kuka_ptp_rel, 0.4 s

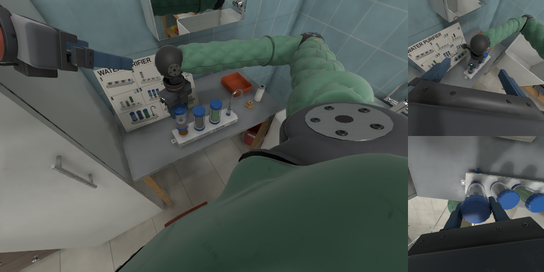R joints 65 62 -71 138 79 -96 -116, 515 -236 194, 0 0 -100, 17 -99 0, 57. L joints 115 42 -89 144 76 -44 -128, 463 -75 504, 30 -75 -59, -93 -38 0, 110. Torso joints 719. Camera 117 -46 666, 43 -34 -84, -62 -79 0

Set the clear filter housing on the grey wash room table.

R: PTP_REL {A1 4.73, A2 -1.16, A3 2.16, A4 -0.19, A5 5.99, A6 -2.89, A7 2.96}
R: GRIP(46.9)
L: PTP_REL {A1 -0.05, A2 -0.02, A3 -0.04, A4 -0.03, A5 -0.05, A6 0.01, A7 -0.01}
